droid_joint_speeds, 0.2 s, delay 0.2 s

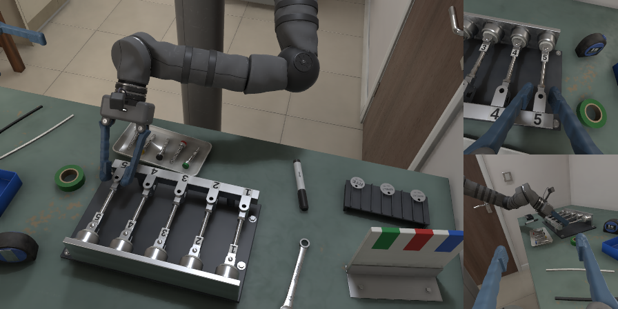R joints 8 65 -23 95 -49 78 -121, 451 -270 158, 16 98 -8, 99 -16 -2, 124. L joints 52 24 -70 103 47 -106 -72, 629 77 70, 70 8 -71, 11 -99 0, 29. Camera 1017 443 738, -61 -19 -77, -34 94 4

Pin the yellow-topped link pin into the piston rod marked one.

[0.00, 0.00, 0.00, 0.00, 0.00, 0.00, 0.00, 0.00, 0.14, -0.06, 0.13, -0.05, 1.08, -0.56, 0.15, 0.80]
